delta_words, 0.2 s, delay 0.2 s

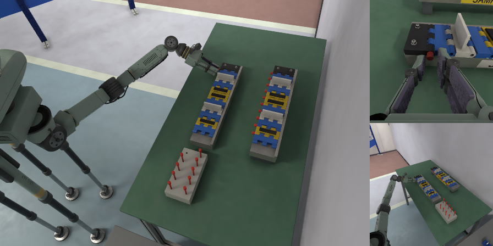R 57 990 1025, 84 43 -33, -35 -4 -94, 22. Base. Camera 1035, -8 81 58, 100 9 0

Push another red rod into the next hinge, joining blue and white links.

R left 33 up 28 near 19 tipaway 10 cw 5 tipright 2 B500500500
